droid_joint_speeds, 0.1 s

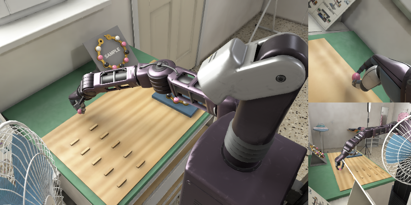R joints 80 13 -102 47 67 -43 42, 689 -58 58, 0 0 -100, 99 13 0, 9, tips 12 23 104, 13 53 105, 6 37 57, -8 34 51, -17 33 46. Torso joints 581. Base. Camera 17 268 793, 45 -54 -71, -77 -64 0

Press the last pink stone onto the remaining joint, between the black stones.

[0.06, 0.78, -0.02, 0.91, -0.26, -0.01, 0.22, 1.00, 0.000, 0.000, 0.000, 0.000, 0.000, 0.000, 0.000, 0.000, 0.000, 0.000, 0.000, 0.000, 0.000, 0.000, 0.000, -0.001, 0.000, 0.000, 0.00]
